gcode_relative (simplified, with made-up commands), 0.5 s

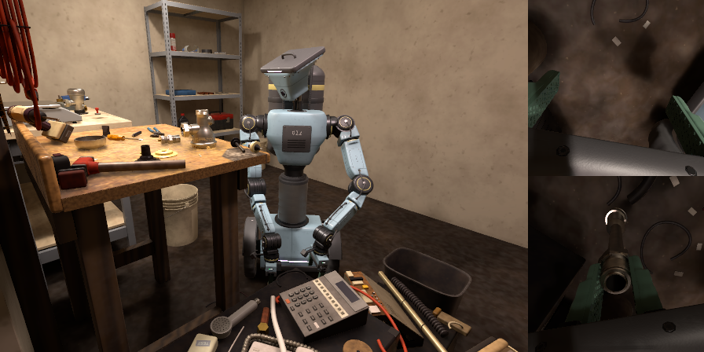R 429 -106 256, 17 0 -99, -99 -1 -17, 27. L 366 97 289, -10 -10 -99, -96 -26 12, 110. Camera 1536 -90 1154, -95 -4 -32, -5 100 1

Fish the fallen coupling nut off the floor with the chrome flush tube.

T1 G91 G1 X-15.5 Y-2.4 Z-0.2 A-0.1 B4.7 C0.0 S0.0
